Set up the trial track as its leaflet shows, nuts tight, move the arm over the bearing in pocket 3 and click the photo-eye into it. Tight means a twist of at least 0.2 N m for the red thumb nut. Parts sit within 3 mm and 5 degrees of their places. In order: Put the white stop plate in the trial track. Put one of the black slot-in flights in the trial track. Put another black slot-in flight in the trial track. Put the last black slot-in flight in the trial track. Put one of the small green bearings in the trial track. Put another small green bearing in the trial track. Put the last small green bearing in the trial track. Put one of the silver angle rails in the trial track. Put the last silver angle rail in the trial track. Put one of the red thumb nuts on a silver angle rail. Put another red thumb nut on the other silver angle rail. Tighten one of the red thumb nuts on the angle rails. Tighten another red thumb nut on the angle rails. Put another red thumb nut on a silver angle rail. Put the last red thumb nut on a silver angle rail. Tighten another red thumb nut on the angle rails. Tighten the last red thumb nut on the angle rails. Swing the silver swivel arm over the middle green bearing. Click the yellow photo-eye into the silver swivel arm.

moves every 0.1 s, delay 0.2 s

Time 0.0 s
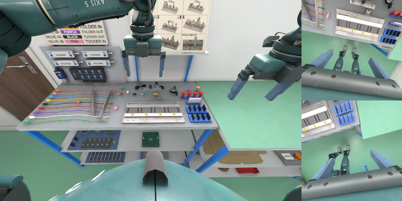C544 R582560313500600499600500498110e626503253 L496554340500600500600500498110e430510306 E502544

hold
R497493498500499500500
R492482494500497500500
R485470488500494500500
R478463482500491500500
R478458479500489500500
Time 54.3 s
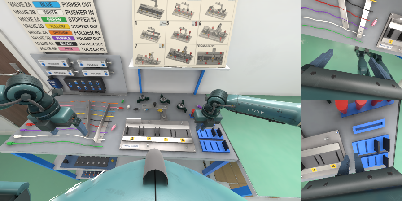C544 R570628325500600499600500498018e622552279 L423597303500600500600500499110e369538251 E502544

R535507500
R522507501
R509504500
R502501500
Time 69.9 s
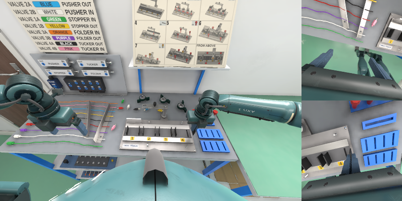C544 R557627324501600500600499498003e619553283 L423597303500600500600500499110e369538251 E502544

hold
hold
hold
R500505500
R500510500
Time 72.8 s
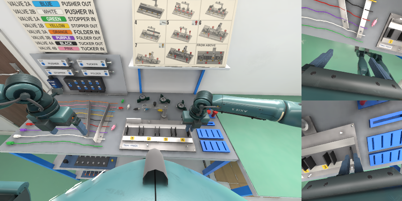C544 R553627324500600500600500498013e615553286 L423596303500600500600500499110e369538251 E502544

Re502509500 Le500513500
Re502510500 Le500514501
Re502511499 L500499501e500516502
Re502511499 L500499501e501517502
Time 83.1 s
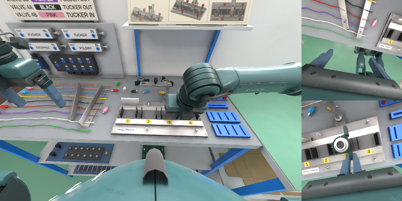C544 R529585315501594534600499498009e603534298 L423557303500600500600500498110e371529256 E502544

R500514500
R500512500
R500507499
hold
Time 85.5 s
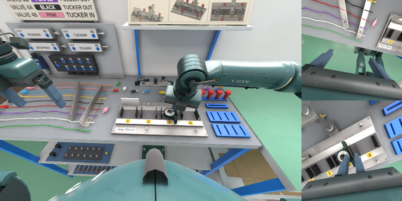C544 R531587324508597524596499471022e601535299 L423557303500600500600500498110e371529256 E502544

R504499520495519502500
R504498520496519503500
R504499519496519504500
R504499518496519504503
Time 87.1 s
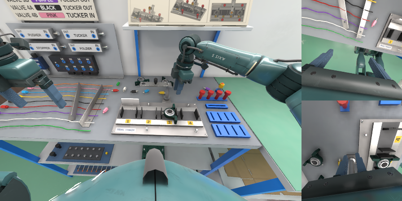C544 R535588355495600498516499401026e592539304 L423558303500600500600500498110e371529256 E502544

R500502519500519505500
R500502519501519505500
R499502520502519505500
R499503521502519505503
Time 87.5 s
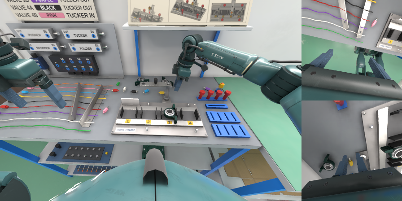C544 R535589363487599501488499401026e590541305 L423558303500600500600500498110e371529256 E502544

R499503522502519505500
R500502523502519505496
R500502523503519505496
R500502522503519505500
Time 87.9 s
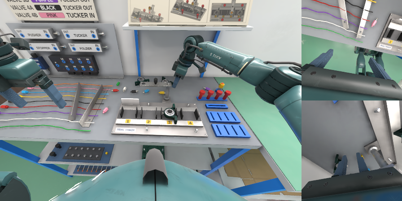C544 R535590372481598507461500408029e588542306 L423558303500600500600500498110e371529256 E502544

R501502522504519504500
R500502523504518504500
R500503522504518504500
R501505518503514503500
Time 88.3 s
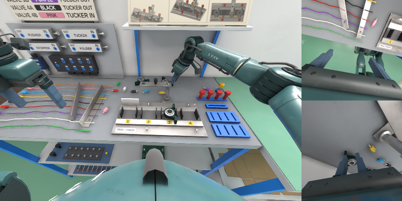C544 R535591382478596518437500422025e585543307 L423558303500600500600500498110e371529256 E502544

R501506512502510502504
R500504506501505501500
R500501502501502500500
R500500500501500500497
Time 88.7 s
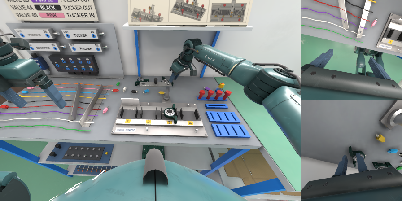C544 R535593388478594525424500435029e582544308 L423558303500600500600500498110e371529256 E502544

hold
hold
hold
hold
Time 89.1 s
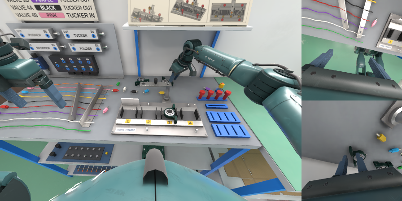C544 R535593388478594526424500435026e582544308 L423558303500600500600500498110e371529256 E502544

R501507500
R501515500500499500500
R501519500
R500516500
R500509500
R500503500
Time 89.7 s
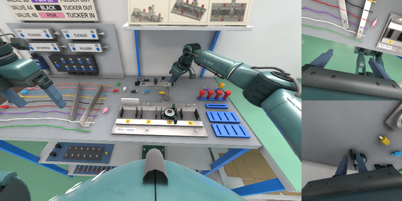C544 R535598388478594526425500434026e582547308 L423558303500600500600500498110e371529256 E502544

hold
R500500500500500500474
hold
R500500500
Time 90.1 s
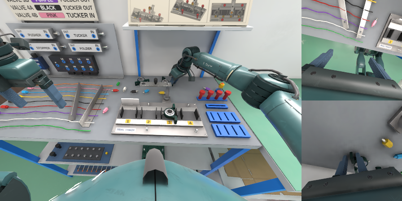C544 R535600388478594526425500434026e582548308 L423558303500600500600500498110e371529256 E502544

hold
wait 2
R500499500
R500494500
R500489500
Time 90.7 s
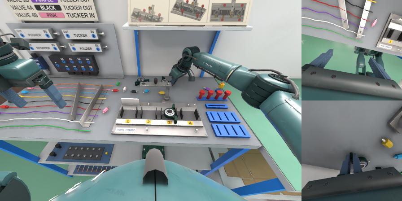C544 R535600388478594526425500434009e582548308 L423558303500600500600500498110e371529256 E502544

R499485500500500500500
R499486500
R500490500
hold
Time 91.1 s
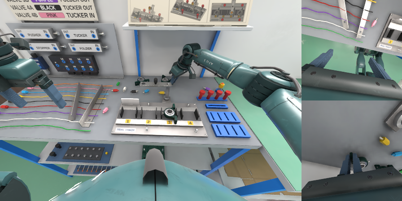C544 R535596388479594525425500434009e582546308 L423558303500600500600500498110e371529256 E502544

hold
hold
R503489495501501501500
R507480489501503501500
R516480476500508501500
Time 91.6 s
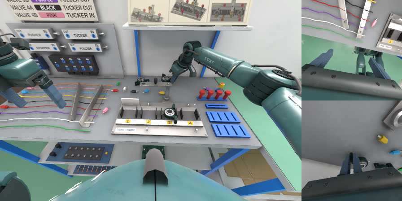C544 R535594388479594525425500434009e582545308 L423558303500600500600500498110e371529256 E502544

R523489464500512500500
R528494457500513500500
R528494455500513501500
R526493455499513501500e540494471
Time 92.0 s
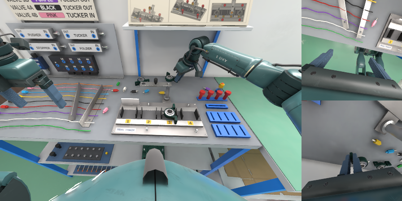C544 R541588379481594528418501443009e595543303 L423558303500600500600500498110e371529256 E502544

R524494453499514500500
R518494451499514500500
R511494449500515500500
R503493449500514501500
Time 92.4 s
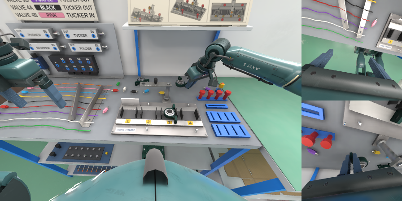C544 R552586360487594531409501459009e613541291 L423558303500600500600500498110e371529256 E502544

R497493449500514501500
R493494450499514500500
R491494450499514500500
R491495451500513500500e502492496
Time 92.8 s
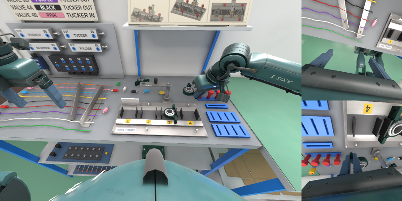C544 R555583339493594533402500479009e622540281 L423558303500600500600500498110e371529256 E502544

R491497454500512500500
R494505467500509500500
R496513482
R498512493
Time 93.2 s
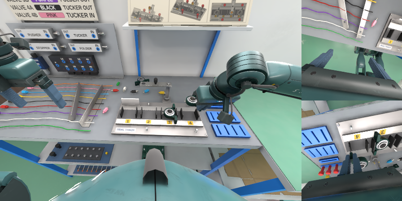C544 R552581319500594534400501498009e623537279 L423558303500600500600500498110e371529256 E502544

hold
hold
R500499500
R500500500
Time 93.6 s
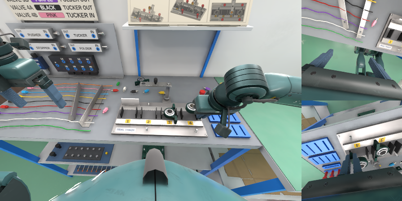C544 R550585314501594534400501502009e623539279 L423558303500600500600500498110e371529256 E502544

R500505499
R500511499
R500514499501501500500
R500514500
R500514500
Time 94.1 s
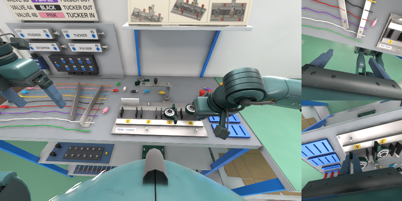C544 R551587314501594534400501502009e623540279 L423558303500600500600500498110e371529256 E502544

R500512500
R500507499
R500502499
hold
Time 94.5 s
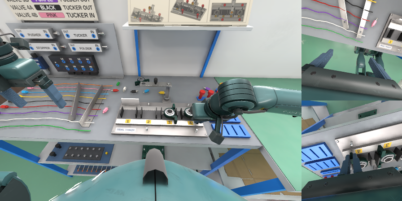C544 R551593314502594534400501503009e623543279 L423558303500600500600500498110e371529256 E502544

hold
R500500500500500500514
R500500500500500500509
hold
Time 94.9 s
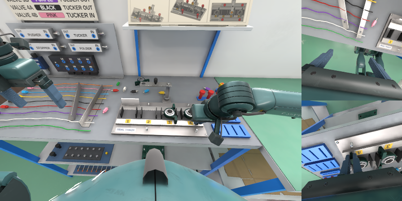C544 R551594313502594534400501503009e623543279 L423558303500600500600500498110e371529256 E502544

hold
R500495500
R500486500
R500475500
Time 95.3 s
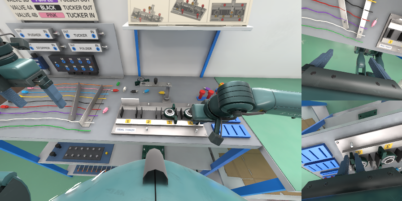C544 R551594314502594534400501503018e623543279 L423558303500600500600500498110e371529256 E502544

R500468500
R500468501e499481501
R500473500e499484501
R500483500
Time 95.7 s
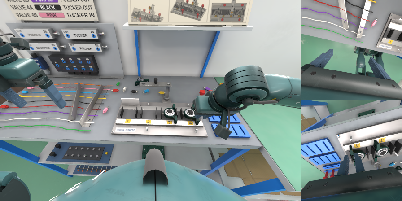C544 R551583314502594534400501503018e623540279 L423558303500600500600500498110e371529256 E502544

R500493500
hold
hold
hold
